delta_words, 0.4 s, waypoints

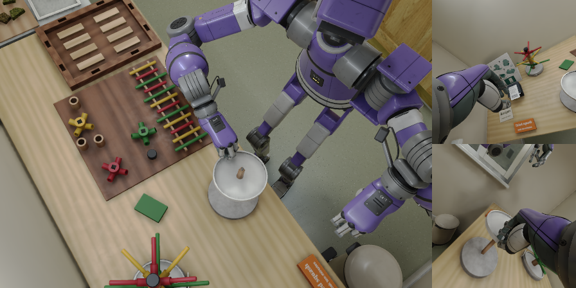R 100 1072 439, 15 95 -28, 54 -32 -78, 0, tips 17 40 124, 27 53 125, 8 51 124, -10 43 56. L 319 817 196, 0 100 0, 72 0 70, 14, tips 15 -32 124, 23 -61 125, 6 -61 125, -10 -40 66. Base. Camera 1266, 6 92 40, 100 -6 0

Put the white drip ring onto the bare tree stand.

R right 1 down 82 away 1 tipaway 0t501535480i492482491m497484490r500500500 L right 1 up 1 tipaway 0 open 1t500500500i500500500m500500500r500500500 B500500500
